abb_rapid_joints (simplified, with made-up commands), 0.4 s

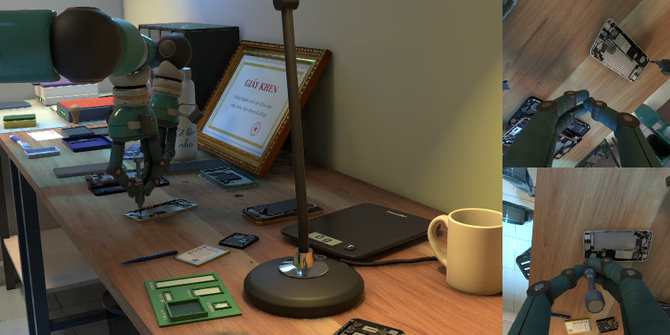R joints 105 57 -77 103 89 -84 52, 505 -120 64, 0 0 -100, 95 31 0, 4, tips 0 -10 144, 12 9 146, -12 11 145. L joints 108 27 -70 47 -81 95 -95, 581 20 56, -28 -12 -95, -70 -65 29, 0, tips 0 4 144, 12 -4 146, -12 -5 146. Torso joints 383. Base. Camera 172 -1256 391, 43 87 -25, 90 -45 -2
T_ROB_R: MoveAbsJ [105.3,56.6,-76.8,102.5,89.0,-83.6,51.5], v10, fine, tool0;
T_ROB_R: g_MoveTo 3.5;
T_ROB_R: Set_thumb [0.0,-10.3,144.5];
T_ROB_R: Set_index [11.5,9.2,146.0];
T_ROB_R: Set_middle [-11.5,11.4,145.4];
T_ROB_L: MoveAbsJ [107.7,26.7,-70.0,46.6,-80.6,94.9,-94.9], v10, fine, tool0;
T_ROB_L: g_MoveTo 0.0;
T_ROB_L: Set_thumb [0.0,4.1,144.3];
T_ROB_L: Set_index [11.5,-3.8,146.2];
T_ROB_L: Set_middle [-11.5,-4.9,145.8];
Set_torso [382.5];
Set_base [0.0,0.0,0.0];

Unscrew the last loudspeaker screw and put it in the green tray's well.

T_ROB_R: MoveAbsJ [105.7,56.7,-76.5,102.6,89.5,-84.1,51.5], v20, fine, tool0;
T_ROB_R: g_MoveTo 0.0;
T_ROB_R: Set_thumb [0.0,3.7,137.5];
T_ROB_R: Set_index [11.5,0.3,142.1];
T_ROB_R: Set_middle [-11.5,-3.6,138.4];
T_ROB_L: MoveAbsJ [107.7,26.8,-70.0,46.6,-80.6,94.9,-94.8], v10, fine, tool0;
T_ROB_L: Set_thumb [0.0,2.5,144.4];
T_ROB_L: Set_index [11.5,-1.6,146.0];
T_ROB_L: Set_middle [-11.5,-4.1,145.5];
Set_base [0.2,0.0,0.0];
